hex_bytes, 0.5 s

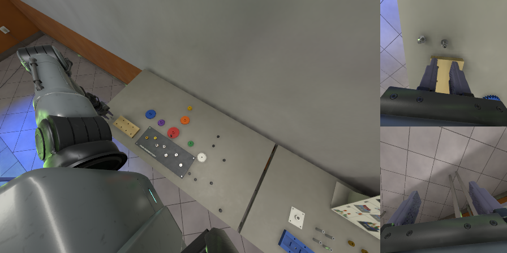R 145 833 -494, 0 100 0, -59 0 81, 94. L -595 838 409, 0 100 0, 63 0 78, 26. Base. Head 54 69. Camera 928, 0 93 36, 100 0 0

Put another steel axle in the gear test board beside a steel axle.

8008008008008008000008FA7DF8E4800800800BA2800800800800800
